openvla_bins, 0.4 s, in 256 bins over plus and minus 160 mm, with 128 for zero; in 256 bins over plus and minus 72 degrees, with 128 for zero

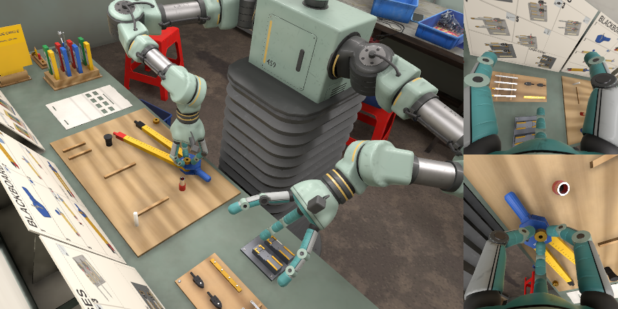R -130 13 1064, -9 74 67, -97 -22 11, 23, tips 0 -19 146, 17 9 145, -17 9 146. L 55 154 658, -80 59 8, -58 -74 -33, 142, tips 0 82 147, 71 -41 147, -71 -41 147. Base. Camera 1586, 10 -74 -67

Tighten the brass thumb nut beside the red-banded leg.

128 122 123 128 128 128 46 128 127 129 128 129 129 128 129 129 128 128 128 128 128 128 255 128 128 128 128 128 128 128 128 128 128 128 128
